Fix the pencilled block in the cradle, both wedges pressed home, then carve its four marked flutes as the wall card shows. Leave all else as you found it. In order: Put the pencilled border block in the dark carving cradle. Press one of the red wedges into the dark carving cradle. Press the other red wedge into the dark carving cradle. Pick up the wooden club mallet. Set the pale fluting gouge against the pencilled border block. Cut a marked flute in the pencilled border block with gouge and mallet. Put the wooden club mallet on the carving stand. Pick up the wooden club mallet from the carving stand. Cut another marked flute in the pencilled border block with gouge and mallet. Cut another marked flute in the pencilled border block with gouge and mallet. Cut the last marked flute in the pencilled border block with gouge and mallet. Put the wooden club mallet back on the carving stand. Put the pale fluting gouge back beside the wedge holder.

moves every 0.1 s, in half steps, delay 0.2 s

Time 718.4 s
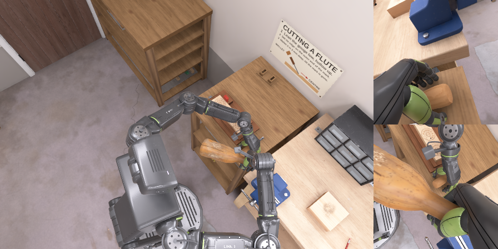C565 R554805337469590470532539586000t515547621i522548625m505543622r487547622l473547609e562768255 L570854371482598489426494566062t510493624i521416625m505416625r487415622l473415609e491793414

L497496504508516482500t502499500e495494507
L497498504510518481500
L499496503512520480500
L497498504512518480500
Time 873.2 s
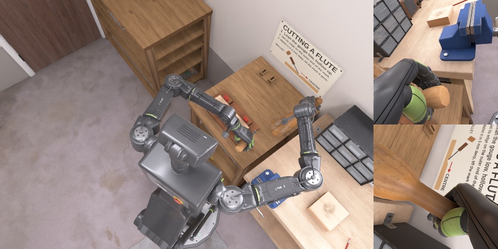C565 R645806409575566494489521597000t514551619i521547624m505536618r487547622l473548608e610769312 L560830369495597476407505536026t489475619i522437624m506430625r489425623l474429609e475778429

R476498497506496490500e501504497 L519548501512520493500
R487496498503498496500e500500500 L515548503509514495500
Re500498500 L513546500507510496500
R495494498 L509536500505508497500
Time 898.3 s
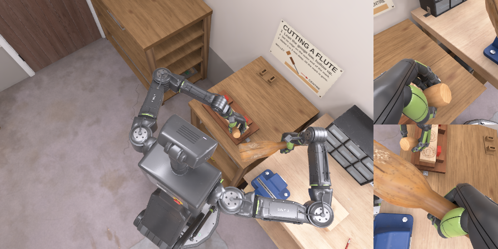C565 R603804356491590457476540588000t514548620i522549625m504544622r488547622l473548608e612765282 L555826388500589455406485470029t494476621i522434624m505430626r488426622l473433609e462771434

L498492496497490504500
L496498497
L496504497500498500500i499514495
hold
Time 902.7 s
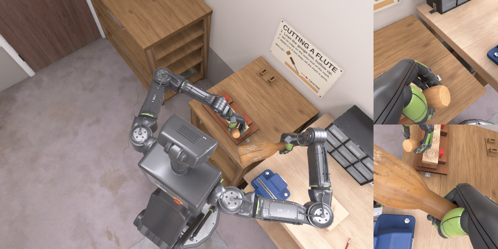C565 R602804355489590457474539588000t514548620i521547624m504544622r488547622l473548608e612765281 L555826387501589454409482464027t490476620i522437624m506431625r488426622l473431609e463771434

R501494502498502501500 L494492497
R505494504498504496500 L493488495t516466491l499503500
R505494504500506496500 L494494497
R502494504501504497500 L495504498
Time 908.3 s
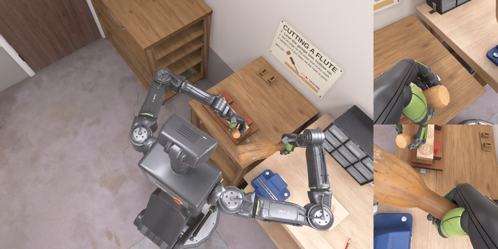C565 R603805355492590458482540590000t514549619i521547624m504544623r488547622l473548608e612765279 L555826387501589454409482463027t490476620i521436624m505431625r488426622l473432609e463771434

L503486496
Rt508533477i496471481 L503492496
L501504497m500511496l501502500
hold
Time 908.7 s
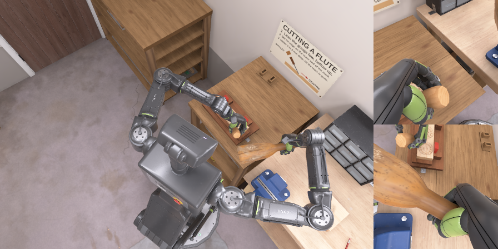C565 R603805354492590458482540590000t514549619i521547624m504544623r488547622l473548608e612765279 L556824386501589454409482463026t488475619i521437624m505431625r488425622l474431609e464771434

hold
hold
hold
hold
L496500502
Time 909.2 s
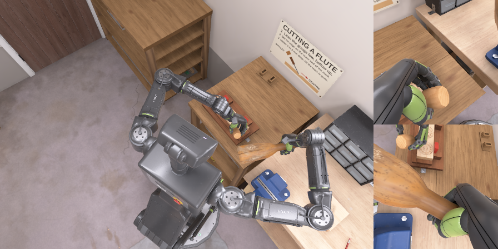C565 R603805354492590458482540590000t514549619i521546624m504544623r488547622l473548608e612765279 L556825386501589454409482463026t488475619i521437624m505431625r488425622l474430609e464771434

L497500506
hold
hold
Rt508533478 Li499513495r501505499l499502500
hold
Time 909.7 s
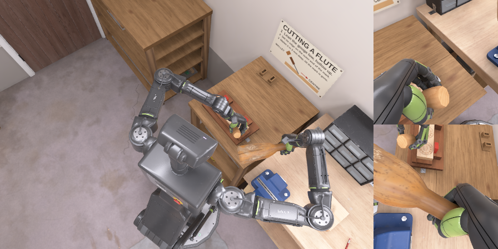C565 R603805354492590458482540590000t514549619i521546624m504544623r488547622l473548608e612765279 L556826387501589454409482463026t488475619i521437624m505431625r489425622l474430609e464771434

hold
L496492500499496498500e498492501
L496488500498494496500
L493490499498492496500
L493494499498492496500
L496496500498492496500
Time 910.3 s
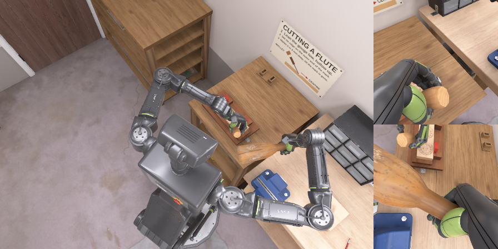C565 R603805354492590458482540590000t514549619i521546624m504544623r488547622l473548608e612765279 L556824387504588453410483461026t487475619i521438624m505431625r489425622l474430609e463770434

L496496500500494496500
Rt508532479i496470480 L496500500501496497500
L497504499500498500500
L497504499
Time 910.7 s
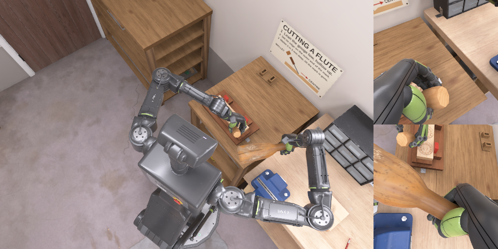C565 R603805354492590458482540590000t514549619i521546624m504544623r488547622l473548608e612765279 L556824387508588453411485456026t487475619i521438624m505431625r489425622l474430609e462771434

hold
hold
hold
L494492501r500504499l499503500
L493488499
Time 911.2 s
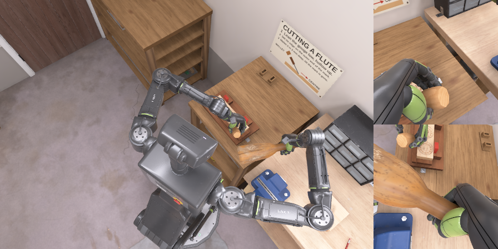C565 R603805354492590458482540590000t514549619i521546624m504544623r488547622l473548608e612765279 L556825387508588453412485456026t487475619i521438624m505431625r489425622l474430609e462772434

L495494498
L495504498
hold
L496500497
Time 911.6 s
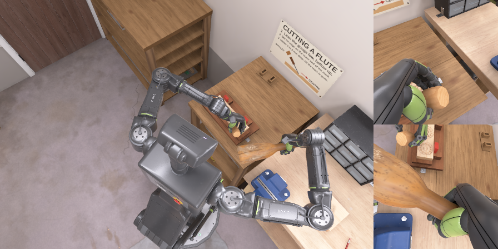C565 R603805354492590458482540590000t514549619i521546624m504544623r488547622l473548608e612765279 L556824387508588453412485456026t487475619i521438624m505431625r489424622l473430609e461771434

hold
hold
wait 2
Rt508532480i496469479
Lm500511496r500503500l500504499
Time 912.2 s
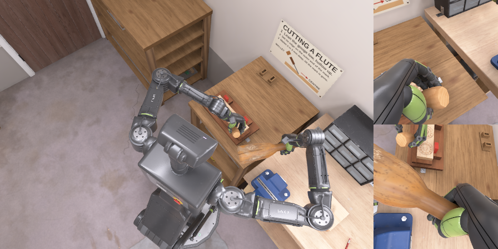C565 R603805354492590458482540590000t514549620i521546624m504544623r488547622l473548608e612765279 L555825387508588453412485456026t487475619i521438624m505431625r489424622l474430609e461772434

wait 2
R499466464495488512500 L496498497
R499452448492482515500
R494500522501508502500e502492517 L498498496
R487570619510544485500e511506571 L496500497
R482604673516562475500e513522613
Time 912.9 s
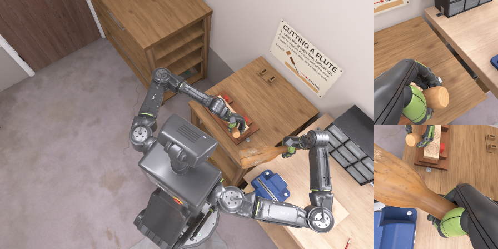C565 R604800349492589455474542587000t514549620i521546624m504544623r488547622l473548608e611764276 L555825387508588453412485456026t487475619i521438624m506431625r489424622l474430609e461772434

R481592658515554478500 L497500506
R493500513504504503500
R509402361491456525500t509535478i496473481 Lt533465493i500509497m499509497r499507498l499503500
R513396343490456524500t509533479i496471480 Lt532465493l499502500
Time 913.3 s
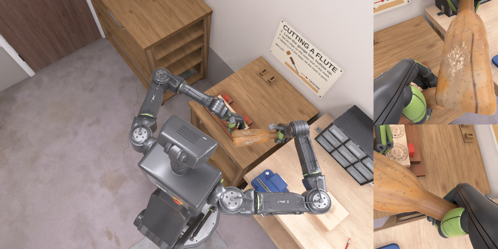C565 R601818377493593464509536593000t513547620i521543623m504544622r488547622l472550609e613767295 L555826389508588454412485455023t483474617i521440623m506432625r489424622l474428609e461772434

R500448420497478515500t508532480i496470480 Lt527464491i499511496r499506498l499501500
R499484485498496508500i496470479 Lt517463489i498518494r499502500l500502500
Lt511463487i498520493r500501500
Lt510463487
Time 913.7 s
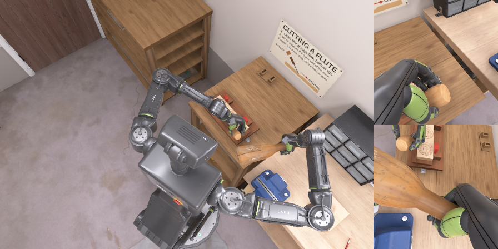C565 R603804353492590458482540590000t514549620i521545624m504544623r488547622l473548608e612764279 L555825385508588453411485456031t498477622i522433625m505430626r488427621l473430609e461772434

Lt510464488l500502500
hold
Lt509465488
L497494495
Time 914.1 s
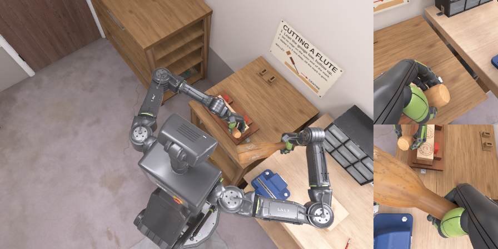C565 R603804355492590456482542589000t514549620i521545623m504544623r488547622l473548608e612764280 L555826387508588452412484456030t494476621i522433625m505430626r488426622l473432609e461772434

L498494496
L499496498
hold
Lt511466489r502503500l500501500
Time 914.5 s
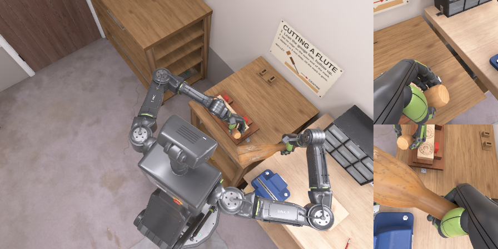C565 R603804354492590457482541589000t514549620i521545623m504544623r488547622l473548608e612764279 L555825386508588453412484455029t492476620i522434624m505430626r488425622l473433609e461772434

hold
L497496499
L496490497
L493482495501504497500
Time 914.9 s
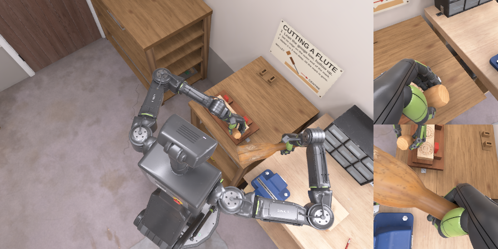C565 R603804354492590457482541589000t514549620i521545623m504544623r488547622l473548608e612764280 L555825386508588453412484455029t492476620i522434624m505430626r489425622l473433609e462772434

L490470490503506496500
L487460484505508497500
L486460478507514496500
L488472474506522494500t515468492i499514495r499504499l501502500e504480500
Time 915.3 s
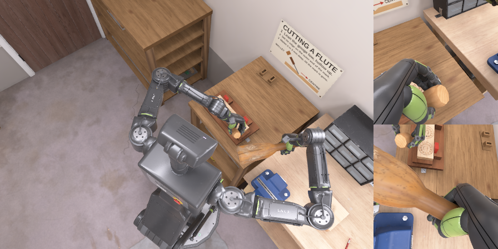C565 R603804354492590457482541589000t514549620i521545623m504544623r488547622l473548608e612764279 L555822385508588453411485457028t490475620i522435624m505430626r490425622l473433609e461771434

L493488470508528493500e510488497
Rt508531481i496469478 L499502469512532493500e519498497
L501512468514536492500e522504495
L502516470513536491500e522504495
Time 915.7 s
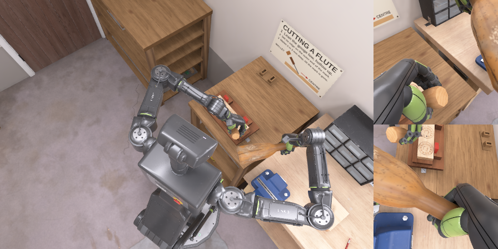C565 R603804354492590457482541589000t514549620i521545623m504544623r488547622l473548608e612764279 L553816380505590457405490469026t487474619i522437624m505430626r490423622l473432609e462766434

L503514467513536491500
L502516470513534491500
L506516474513534491500
L509520479513534491500
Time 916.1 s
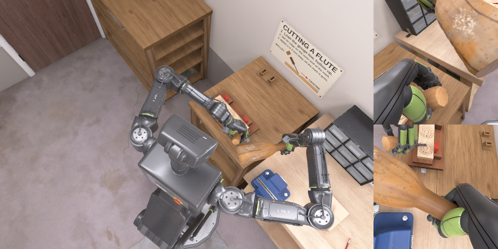C565 R603804354492590457482541589000t514549620i521545623m504544623r488547622l473548608e612765280 L554820374500594465400498495026t487474619i522437624m505430626r490423622l473432609e466767433

L516524483513536491500
L518528488515536490500
L521530489515536490500
L519530490513534491500
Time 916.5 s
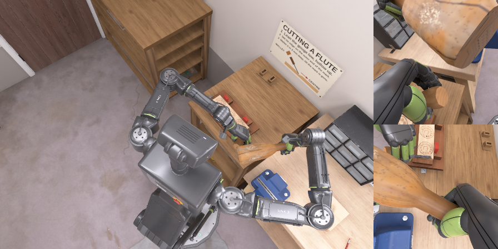C565 R603804354492590457482541589000t514549620i521545623m504544623r488547622l473548608e612765280 L556825369498597474402504521026t487474619i522437624m505430626r490423622l473432609e472769431

L519534492513532491500r500503500l502502500
L518538495511528492500
L519544497511524494500
L519548501509518495500
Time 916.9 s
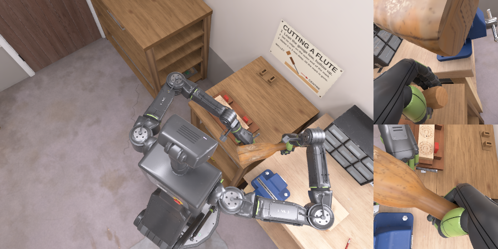C565 R603804354492590457482541589000t514549620i521545623m504544623r488547622l473548608e612765280 L561832368499599484411507546026t487474619i522437624m505430626r490423622l473432609e478773428

L517548502506514494500e523528483
L513542502504512495500e515528485
L508532502504508498500e513526486
L505518502502504499500e509516491
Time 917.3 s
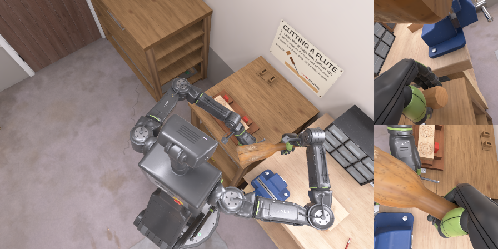C565 R603804354492590457482541589000t514549620i521545623m504544623r488547622l473548608e612765280 L566843368501599490419507559026t487474618i522437624m505430626r490423623l474433609e483780425

L500508500
hold
hold
hold
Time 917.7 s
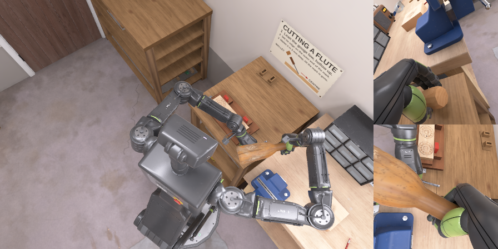C565 R603804354492590457482541589000t514549620i521545623m504544623r488547622l473548608e612764280 L568848368501600491422507562026t487474618i522437624m505430626r490423623l474433609e485784423

Rt509530481i496468477
hold
L496496502
L497498506
hold
L496498502
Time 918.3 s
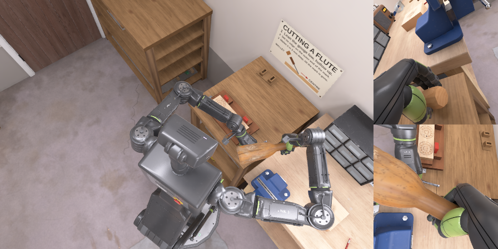C565 R603804354492590457482541589000t514549620i521545623m504544623r488547622l473548608e612764280 L568848368501600491422507562026t487474618i522437624m505430626r490423623l474433609e485784423

hold
hold
L497504499m500512495l502501499
L497512499
L495516498
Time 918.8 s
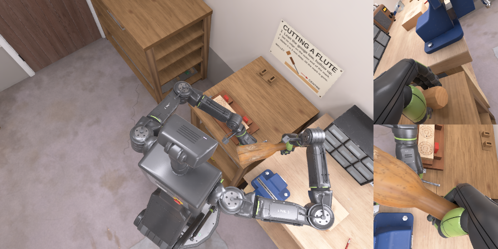C565 R603804354492590457482541589000t514549620i521545623m504544623r488547622l473548608e612764280 L568848369501600491422507562026t487474618i522437624m505430626r490423623l474433609e484784423

L495518498l501499500
L497514499
L497508499
L497504499500500500500
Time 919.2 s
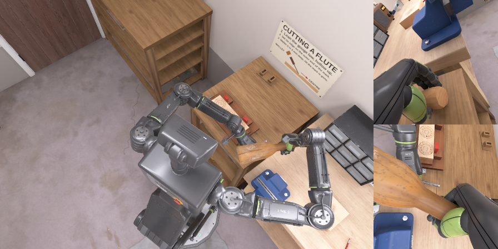C565 R603804354492590457482541589000t514549620i521545623m504544623r488547622l473548608e612764280 L568852369502600491422507562025t487474618i522437624m506430626r490423623l475431609e484786423

Lt511476495i499511496m500508497r500503500
Lt504492499i500504499m500503499r500501500
L497500499501502502500t500501500i500499500m500499500r500499500l500499500
L498500501501506502500t500503500i500497500m500497500r500497500l500497500
L498498501500508500500t500504500i500495500m500495500r500495500l500495500
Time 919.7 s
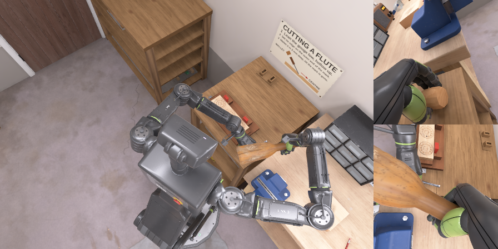C565 R603804354492590457482541589000t514549620i521545623m504544623r488547622l473548608e612764280 L568853369503600492422507562026t487474618i522437624m506430626r490422623l475431609e484787422

L498498501502510499500t512517503i500480501m499485499r499485499l498482500
L498496501504510498500t521516505i499483502m499488500r498489499l498485501
L501496502504514498500t520509504m498493499r498497499
L501496502504516498500t514501502i499497500m499499500r499505499
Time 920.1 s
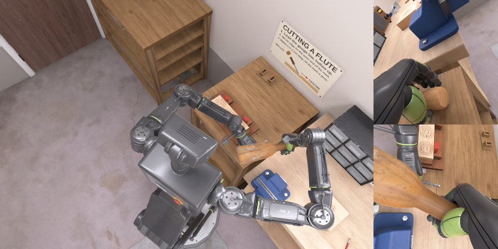C565 R603804354492590457482541589000t514549620i521545623m504544623r488547622l473548608e612764280 L568854370502600492425506566043t490483620i522428625m506422626r490415623l475422609e485788422

L500498504505518497500t508499501
L500498504506520499500t505499501
L502498504506522499500i500499500r499501500l499500500
L503498505507524496500
